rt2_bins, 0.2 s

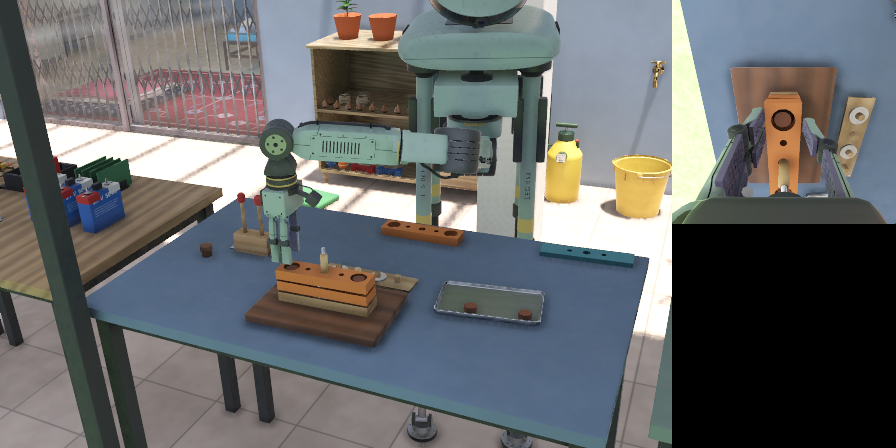R 655 -370 138, 0 0 -100, -97 22 0, 46. Base. Camera 1984 62 826, -88 -22 -42, -21 98 -6

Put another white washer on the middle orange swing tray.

0 121 137 158 128 128 128 157 128 128 128
